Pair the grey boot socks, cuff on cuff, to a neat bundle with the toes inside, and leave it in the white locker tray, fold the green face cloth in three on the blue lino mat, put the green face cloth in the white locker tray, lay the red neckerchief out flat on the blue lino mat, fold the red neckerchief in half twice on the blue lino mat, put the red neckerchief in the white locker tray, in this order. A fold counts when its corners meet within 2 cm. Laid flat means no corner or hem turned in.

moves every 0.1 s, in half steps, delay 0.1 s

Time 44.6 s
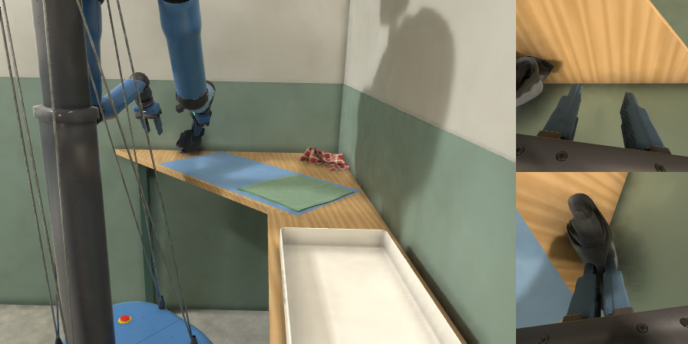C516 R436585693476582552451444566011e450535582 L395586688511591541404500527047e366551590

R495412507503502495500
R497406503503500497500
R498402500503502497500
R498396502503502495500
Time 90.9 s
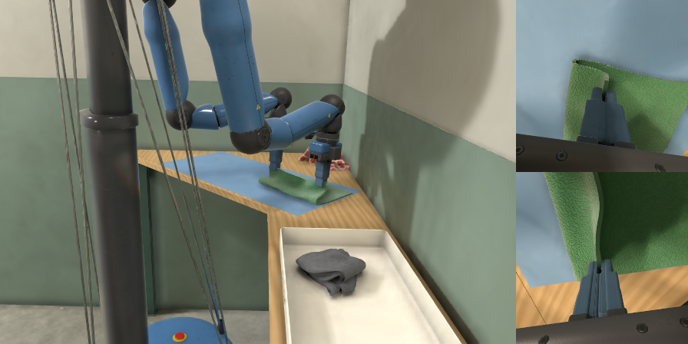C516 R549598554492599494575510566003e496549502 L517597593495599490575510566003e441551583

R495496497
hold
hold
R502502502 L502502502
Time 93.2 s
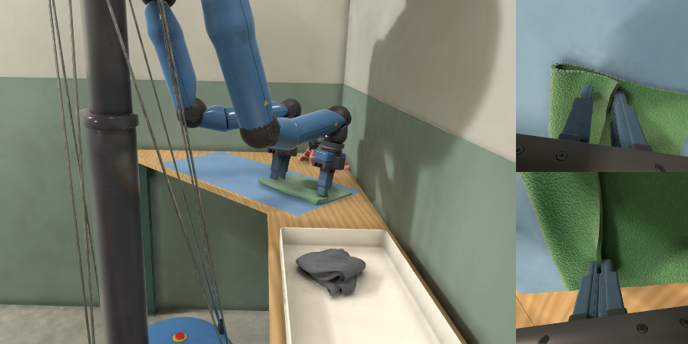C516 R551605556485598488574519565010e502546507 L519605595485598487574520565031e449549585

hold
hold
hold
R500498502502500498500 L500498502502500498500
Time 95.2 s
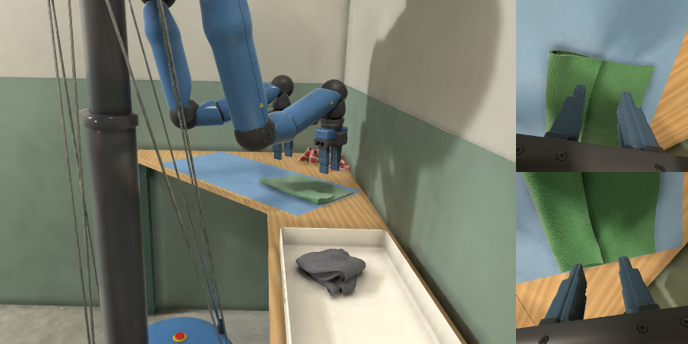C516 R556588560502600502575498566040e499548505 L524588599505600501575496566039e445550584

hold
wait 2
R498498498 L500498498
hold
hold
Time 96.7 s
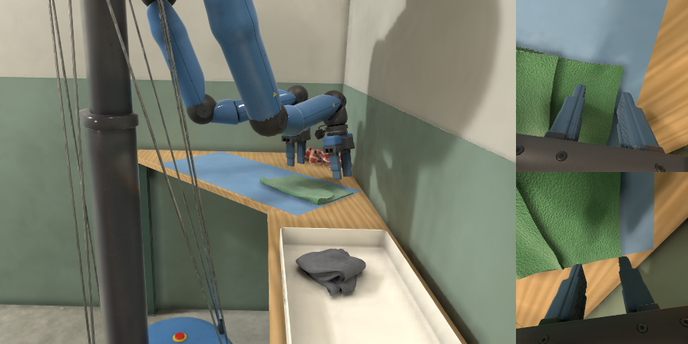C516 R570597570518596479575500566040e508541519 L537597610502600498575500566038e457547589

R517544513494500491500 L515546513
R505544503 L504544501
R500534500 L502534498
R498520500 L500520500
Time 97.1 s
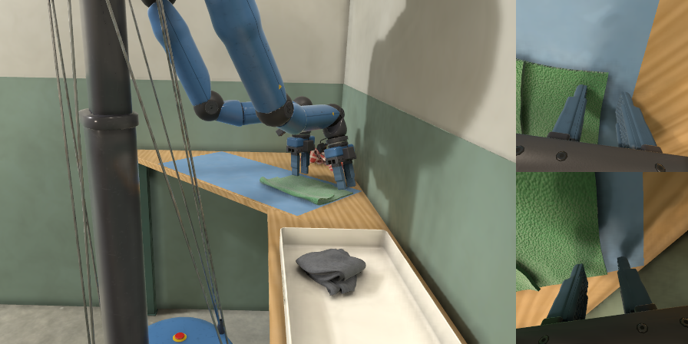C516 R574606573523594474575500566037e512536526 L540607613502600497575501566036e462544591

R498508500 L498508500
R498506498500500502491 L498506498502500500492
R495506497 L495506495
R492506493500500500483 L492506492500500500484
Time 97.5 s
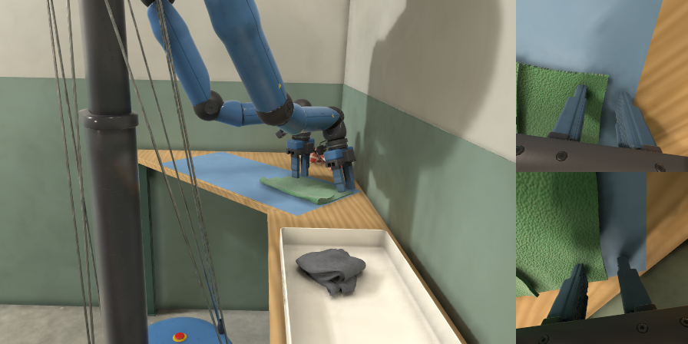C516 R573607573523594474575500566037e512536526 L540608612502600498575500566036e462544591

R490506490 L488506490
R490504490500500500486 L488506490500500500475
R490506490 L490506494500500500500
R494506493 L493506495
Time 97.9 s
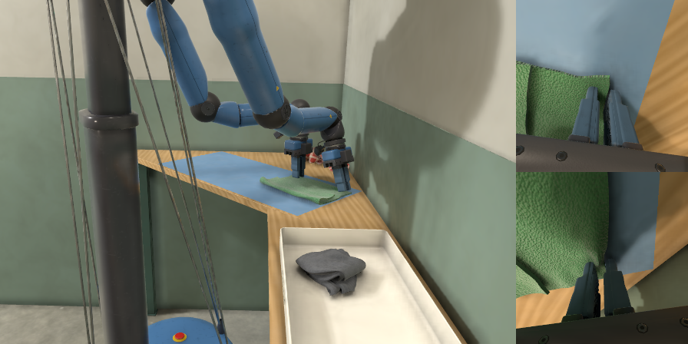C516 R571607571523594474575500566011e510538525 L538608611503600498575499566013e460545590

hold
hold
R497506497500500500494 L495506497500500500494
R497506497500500500494 L496506499500500500494
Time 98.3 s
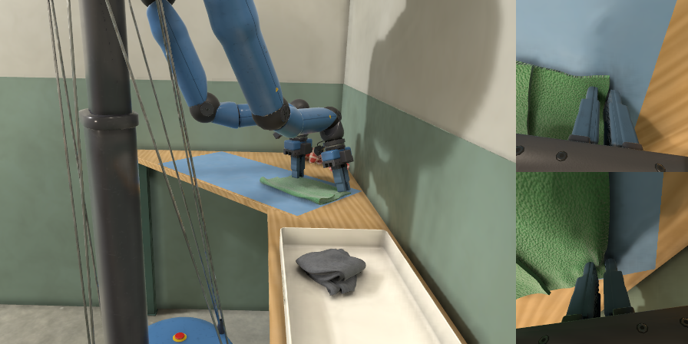C516 R571607571523594474575500566007e509538524 L538608610503600498575499566008e459546590

R500506498 L496506499498500502500
hold
hold
hold
hold
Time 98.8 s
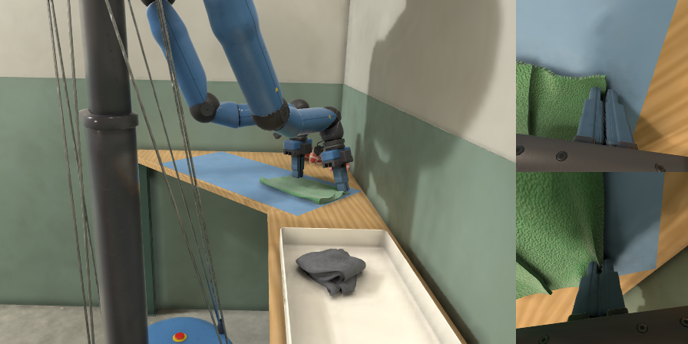C516 R571607571523594475575499566004e509538524 L538608610503600497575500566006e459546590

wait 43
R500504498 L496504499
R494488493502500502500 L493488495502500500500
R490472490509500502500 L488468490503500497500
R489460488511498502500 L487456488503500497500
R489460488509498502500 L488456490503500497495
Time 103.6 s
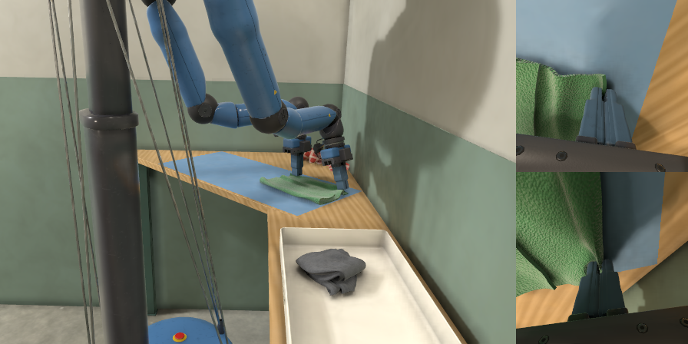C516 R570604570522595478575498566004e507541520 L537605609504600499575498566004e457547589

R492476492 L490472494
hold
R502502502500500500500
R502502502
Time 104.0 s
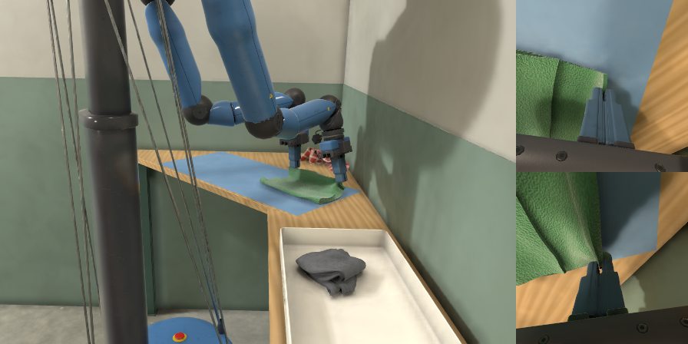C516 R568598568522596482575496566004e505543517 L534598608505600500575496566002e455547588

hold
L500498498502500500500
hold
hold
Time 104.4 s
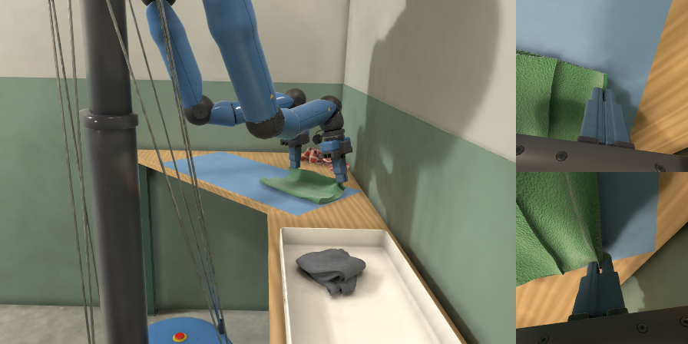C516 R568599569522596482575496566004e505543517 L535599608505600500575496566002e455547588

hold
hold
hold
hold
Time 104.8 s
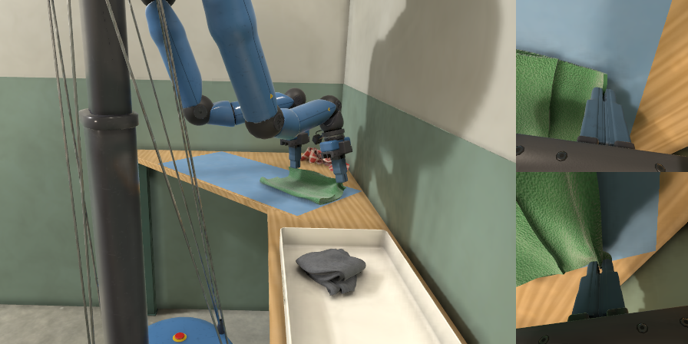C516 R568599569522596482575496566004e505543517 L535599608505600501575496566002e455547587

R502500500
hold
hold
hold
R482482483506500501500 L482482485502500498500
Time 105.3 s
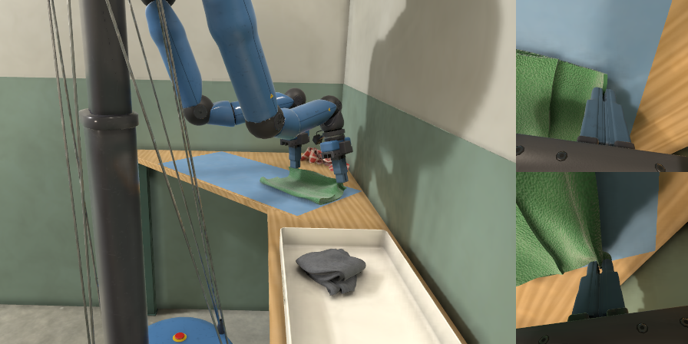C516 R569599569522596482575496566004e505542517 L535599608505600501575496566002e455547587

R464466467513500503500 L465466469505500497500
R454466459515498503500 L454468459507500496500
R452474457515498503500 L451476455507500494500
R452488457515500503500 L451490455505500495500
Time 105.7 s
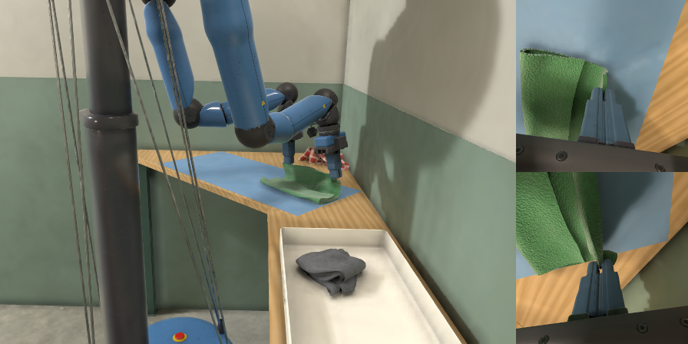C516 R562593563520597490574492566004e499547509 L529593603508600504575492566002e447549584

R454502457515500503500 L454502457505500497500
R456518460515498503500 L456516460505500497500
R459528464515498503500 L459528464505500495500
R467532470513500503500 L467534472505500495500
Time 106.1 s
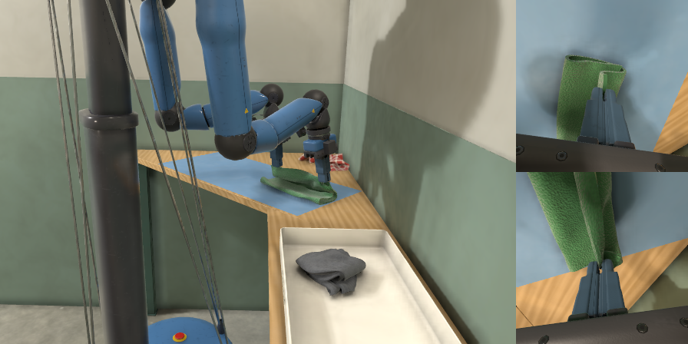C516 R551594553518598503574485566004e488551495 L517594592512599509575485565002e434551581

R477534478511500502500 L477536478505500495500
R484538485511498502500 L484538485505500497500
R490536490511498502536 L490536490503500497537
R495522495 L495522495502500498500
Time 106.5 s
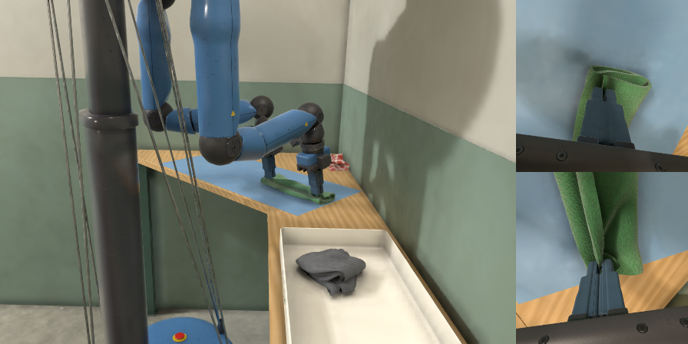C516 R546602548516598512574480565004e480552486 L513602587515598513574480564002e425552581

R498508498502500502500
hold
hold
hold
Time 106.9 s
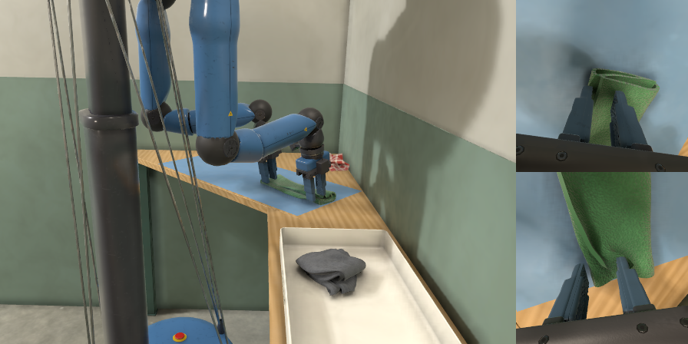C516 R546604548515598514574479564040e479552485 L512604587516598513574479564031e423551581

hold
hold
R500498498498500500500
R495494497492500508500 L495494495492500510500
R492490493485500518500 L492488492483500518500
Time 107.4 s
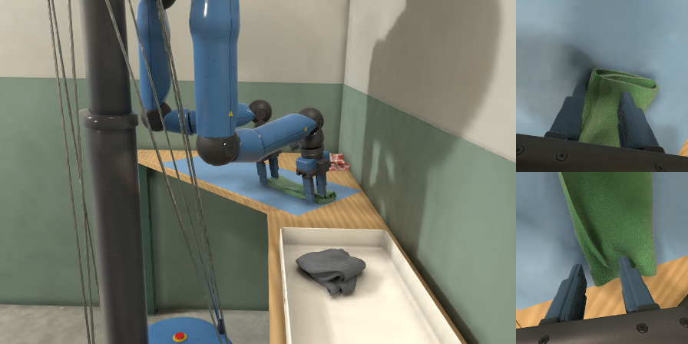C516 R545604548514598512574481565040e479552485 L512604587514598513574481564039e423551581

R492486492482500522500 L492486492482500520500
R490488492482500520500 L490488492482500520500
R485498489483500518500 L488498490485500518500
R482508485488500513500 L482508485489500515500
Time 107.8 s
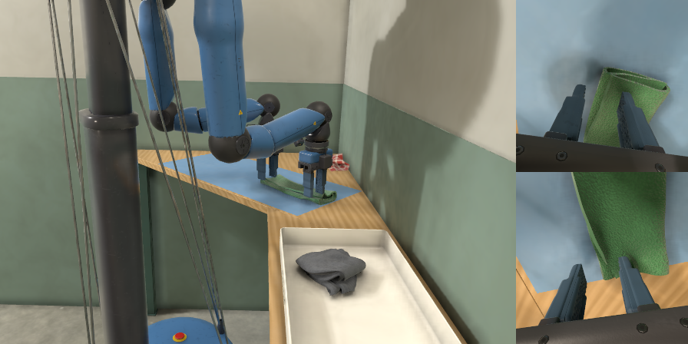C516 R543602546500600500575500566040e485551491 L510602585500600499575501566039e430552581

R480518482493500508500 L480518482494500510500
R480522482495500505500 L480524482497500505500
R487516488 L485516489
R495500497500500500500 L497498497
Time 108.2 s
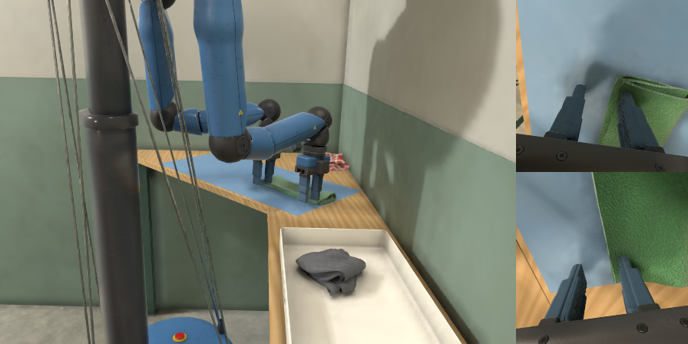C516 R539605542494600494575508565040e485551491 L506606581493600495575508566040e430552581

R505466505505500495500 L505466505503500493500
R510436508512500489500 L510434510505500485500
R510420510513500485500 L510420510506500482500
R510422510513500485500 L510424508507500484500
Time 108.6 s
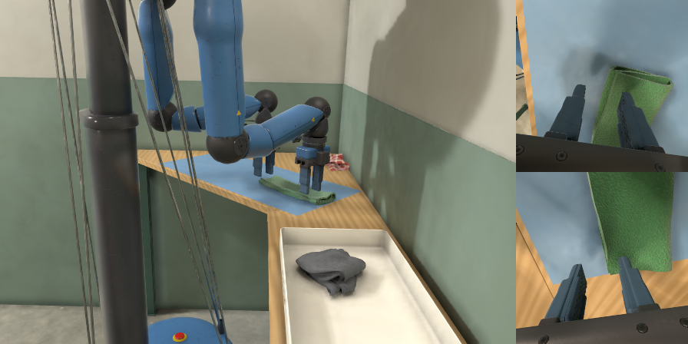C516 R540598543498600499575502566040e484551489 L507598583499600497575503566039e428552581

R505452505 L505452505504500491500
R502486502502500498500
R502500502
hold
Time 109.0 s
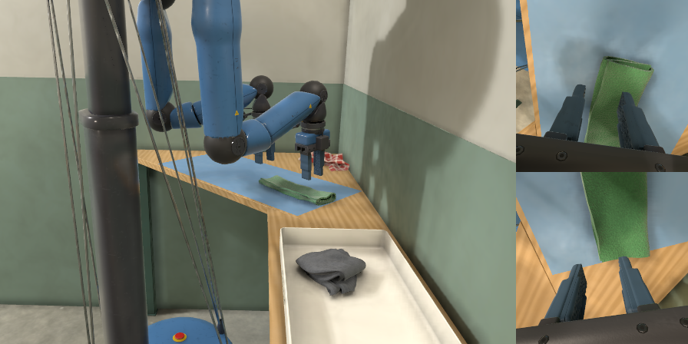C516 R542588545505600505575493566040e483552489 L508588584507600500575495566039e427552580

hold
hold
hold
R498498498
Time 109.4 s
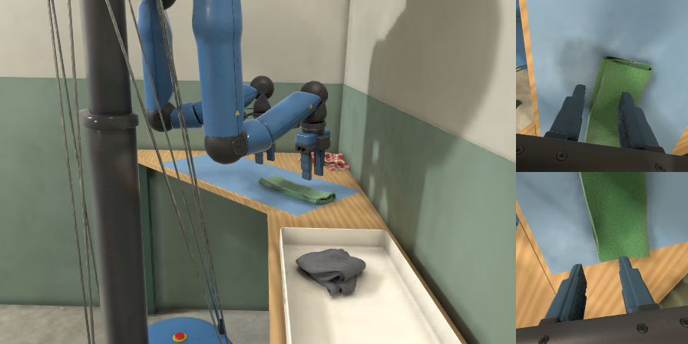C516 R542588545505600505575493566040e483552489 L508588584507600500575495566039e428552580

hold
R500500500
hold
hold
R493498532500474502500 L495498534497474497500
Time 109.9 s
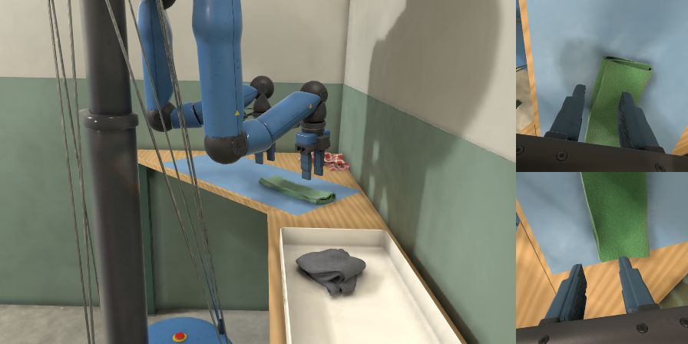C516 R542588545505600505575493566040e483552489 L508588584507600500575495566039e428552580

R487498564503448503500 L490498568492448493500
R486500577503440503500 L485500581490440494500
R484500577500440502504 L481502582490440494505
R484498575502440502500 L479500580490440494500
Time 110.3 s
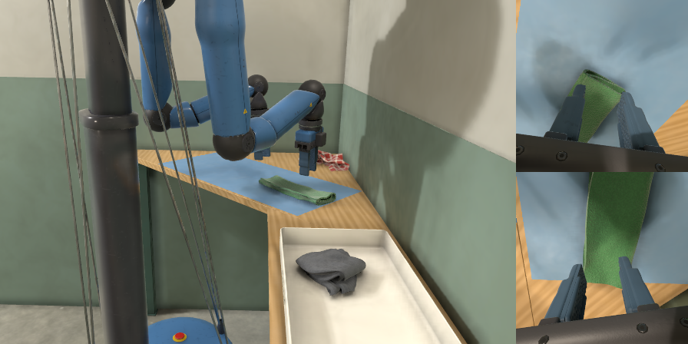C516 R539588558501600507546494588040e487551494 L506588598511599497546497589039e425552580

R483498573505440503509 L476498577489440494509
R485498573505440505500 L471498574489440494500
R485498573503442505500 L467500573489440496500
R486498575505442503500 L462500570487442497500
